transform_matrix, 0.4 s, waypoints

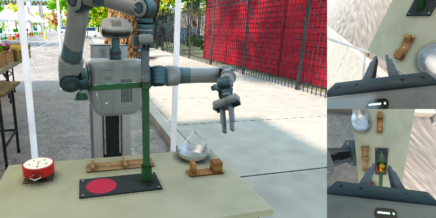R 545 14 458, 0 2 -100, 98 -22 0, 46. L 545 421 203, 65 -28 -70, -72 -51 -47, 29. Base. Camera 1658 -341 641, -90 35 -26, 36 93 2
right matrix: 0.215 0.977 -0.001 0.545 0.976 -0.215 0.017 0.014 0.016 -0.005 -1.000 0.458; gripper: 0.046
left matrix: 0.224 -0.722 0.654 0.545 -0.814 -0.507 -0.281 0.421 0.535 -0.470 -0.702 0.203; gripper: 0.029
base: 0.000 0.000 0.000

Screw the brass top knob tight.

right matrix: 0.051 0.999 -0.005 0.545 0.999 -0.051 0.011 0.014 0.011 -0.005 -1.000 0.457
left matrix: 0.224 -0.722 0.654 0.545 -0.814 -0.508 -0.281 0.421 0.535 -0.470 -0.702 0.203
